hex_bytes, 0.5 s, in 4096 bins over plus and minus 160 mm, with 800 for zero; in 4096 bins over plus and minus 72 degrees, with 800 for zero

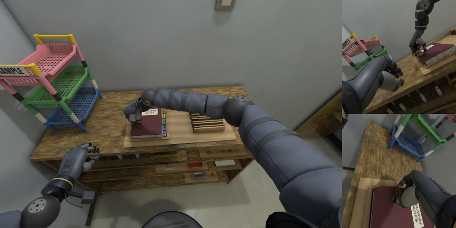R -180 549 432, 0 100 0, -91 -1 42, 15, tips 15 27 124, 15 68 126, 7 45 69, -10 42 62, -22 41 56. L -292 510 241, 7 82 57, 7 56 -82, 8, tips 15 -35 124, 21 -58 126, 4 -58 125, -12 -59 122, -28 -61 109. Base. Head -8 48. Camera 612, 0 75 66, 100 0 0

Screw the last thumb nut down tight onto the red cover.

800800800800800800FFF7B08C27F587273C7E1800800800800800800800800800800800800800800800EA5800800800800800800800800800800800800800800800800800800800800
